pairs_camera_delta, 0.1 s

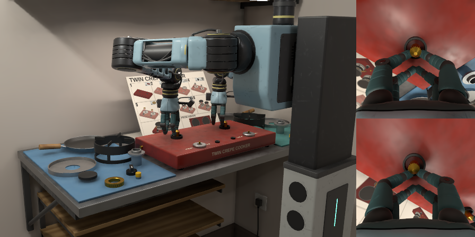R 166 16 1583, -1 97 23, -16 22 -96, 4, tips 16 -11 129, 19 9 128, -19 5 127, -19 -5 127. L -30 50 1440, 0 97 23, -21 22 -95, 11, tips 19 13 130, 19 -14 130, -19 -4 127, -19 6 127. Base. Camera 464, 1 -97 -23

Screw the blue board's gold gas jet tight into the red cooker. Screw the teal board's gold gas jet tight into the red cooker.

R: position x=+12 y=-4 z=+9 rotation rx=-0.5 ry=+31.7 rz=+7.0 grip=-4 thumb thumb_x=+2 thumb_y=+20 thumb_z=-11 index index_x=+0 index_y=-29 index_z=-19 middle middle_x=+0 middle_y=-25 middle_z=-17 ring ring_x=+0 ring_y=+25 ring_z=-17 | L: position x=+3 y=-1 z=-2 rotation rx=-0.1 ry=-0.2 rz=+0.2 grip=-11 thumb thumb_x=+0 thumb_y=-17 thumb_z=-8 index index_x=-2 index_y=+29 index_z=-17 middle middle_x=+0 middle_y=+18 middle_z=-12 ring ring_x=+0 ring_y=-19 ring_z=-11 | base forward=+0 left=+0 turn_left=-0.1
